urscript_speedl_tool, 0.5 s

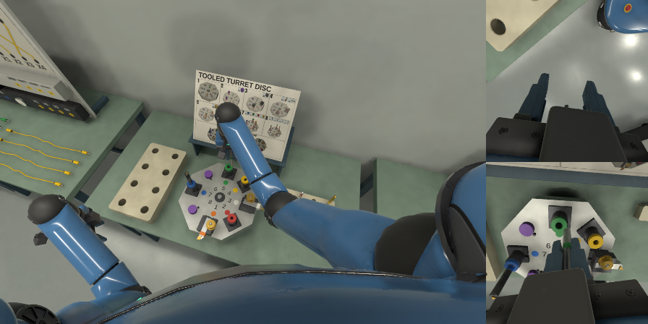R -45 703 464, 0 100 0, 100 0 -6, 13. L -483 746 185, 0 100 0, 44 0 -90, 52. Base. Head -11 58. Camera 1742, 0 85 53, 100 0 0

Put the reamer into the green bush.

speedl(in_tool([0.005, -0.026, 0.019, 0.00, 0.00, 0.00]), a=5) # right
rq_move(237) # right
speedl(in_tool([0.000, 0.000, 0.000, 0.00, 0.00, 0.00]), a=5) # left
rq_move(115) # left
set_base([0.000, 0.000, 0.000])
set_head([0.00, 0.00])
